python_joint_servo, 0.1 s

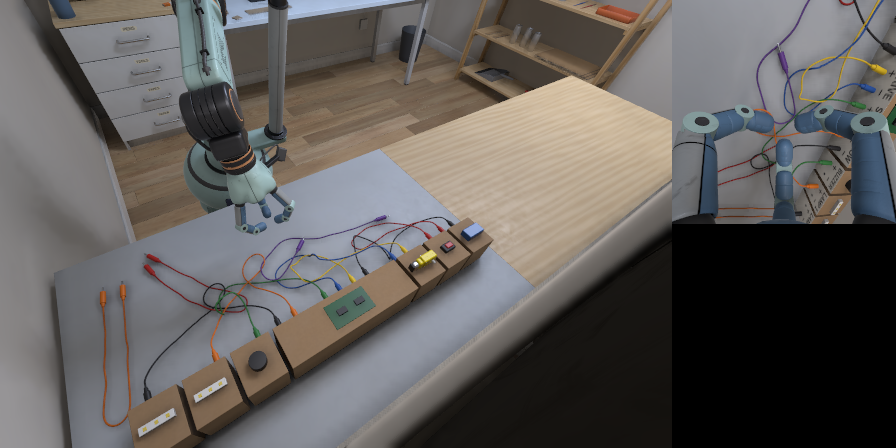R joints 16 -2 95 18 66 -12, 478 -59 125, 21 17 -96, 97 -18 17, 24, tips 0 -20 132, 17 10 132, -17 10 133. Torso joints 25. Base. Camera 885 -189 636, -50 38 -78, 54 84 6
arm.servo_j([0.282, -0.041, 1.652, 0.319, 1.156, -0.213])
arm.gripper.move(0.024)
arm.move_thumb(0.000, -0.020, 0.132)
arm.move_index(0.017, 0.010, 0.132)
arm.move_middle(-0.017, 0.010, 0.133)
torso.move(0.025)
base.move(0.000, 0.000, 0.000)

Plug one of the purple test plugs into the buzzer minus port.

arm.servo_j([0.230, -0.062, 1.654, 0.298, 1.219, -0.236])
